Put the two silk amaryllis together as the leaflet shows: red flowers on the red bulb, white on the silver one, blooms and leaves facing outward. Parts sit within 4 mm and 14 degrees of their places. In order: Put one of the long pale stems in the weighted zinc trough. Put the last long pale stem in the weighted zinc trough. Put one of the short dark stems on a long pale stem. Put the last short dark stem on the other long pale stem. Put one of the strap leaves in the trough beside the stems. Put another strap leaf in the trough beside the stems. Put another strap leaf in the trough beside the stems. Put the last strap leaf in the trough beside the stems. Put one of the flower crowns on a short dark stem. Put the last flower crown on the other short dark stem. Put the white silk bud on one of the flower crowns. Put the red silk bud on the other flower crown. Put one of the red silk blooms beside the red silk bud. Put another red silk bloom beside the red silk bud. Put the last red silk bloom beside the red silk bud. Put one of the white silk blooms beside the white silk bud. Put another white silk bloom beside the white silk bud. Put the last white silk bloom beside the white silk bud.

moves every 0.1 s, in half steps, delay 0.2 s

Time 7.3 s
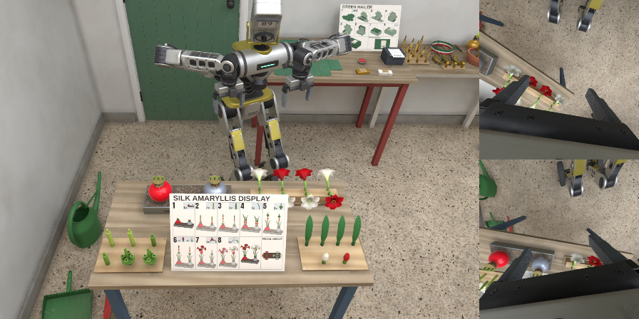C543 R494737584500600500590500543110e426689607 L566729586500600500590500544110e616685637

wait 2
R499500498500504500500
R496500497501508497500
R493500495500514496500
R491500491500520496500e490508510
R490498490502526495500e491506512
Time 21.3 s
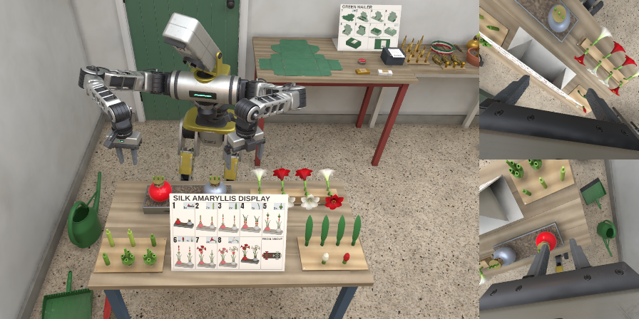C543 R409742493499600493400499505039e365691554 L516722481500600500586500551110e558688536

R498500501 B514500526
B509500518
R497498504 L497498499 B505500510
hold
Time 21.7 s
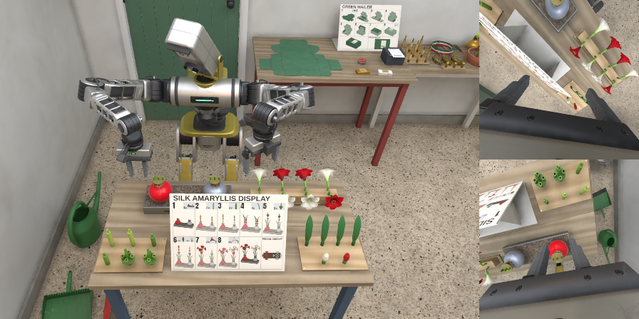C543 R418742483500600493400499497039e369692540 L526722479500600500582500558110e563688537

hold
hold
hold
hold
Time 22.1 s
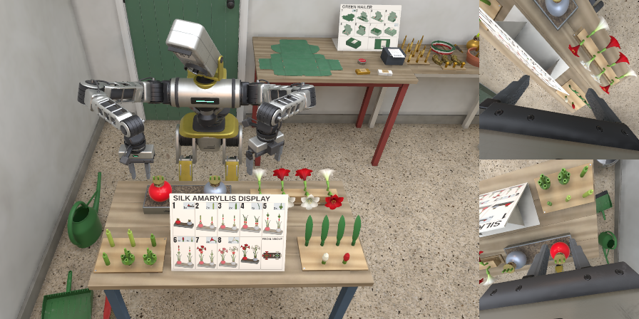C543 R418741482500600493400500497039e369692539 L526721479500600500581500558110e563688537

R514500492497500499500
R531498482496500500500
R554496470494500501500
R574494461491498500500
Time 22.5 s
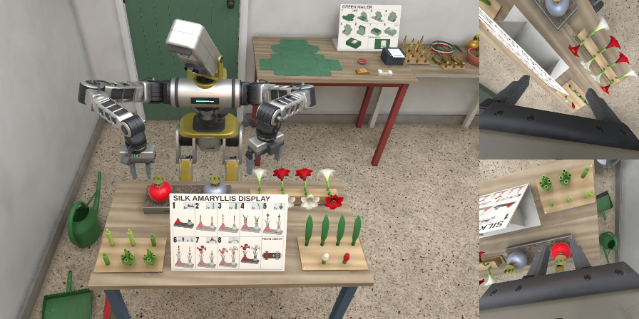C543 R421741481500600491400500497039e371691537 L526721479500600500581500558110e563688537

R593494453490498499500
R602494445488498500500
R608492442488500500500
R608492442488500500500
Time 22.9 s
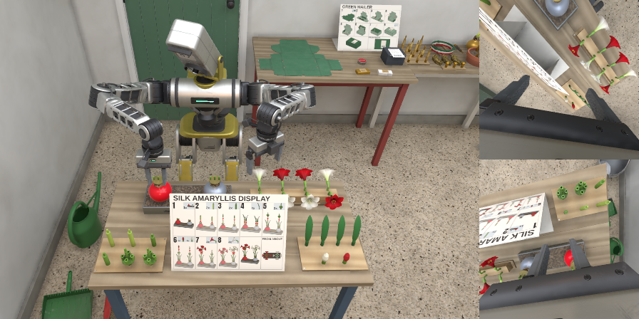C543 R443740469500599483400499495039e387690529 L526721479500600500581500558110e563688537

R608492442488500500500
R606492443488498500500
R599492447488498500500
R585494455490500499500
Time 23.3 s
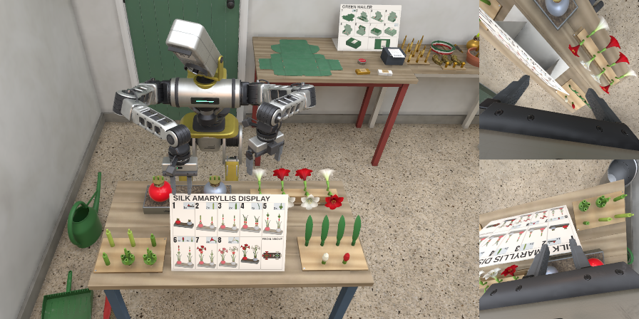C543 R463738459500597477400499495039e412692522 L526721479500600500581500558110e563688537

R563494465491500500500
R542496477491500500500
R520498487
hold
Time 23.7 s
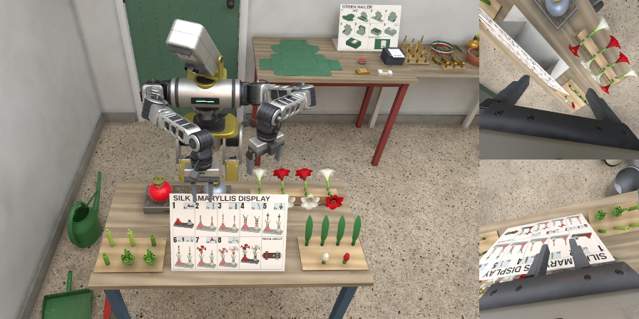C543 R477737452500596471400499495039e432697523 L526722479500600500581500558110e563688537

hold
hold
R493502499502508499500
R482510501504520500500
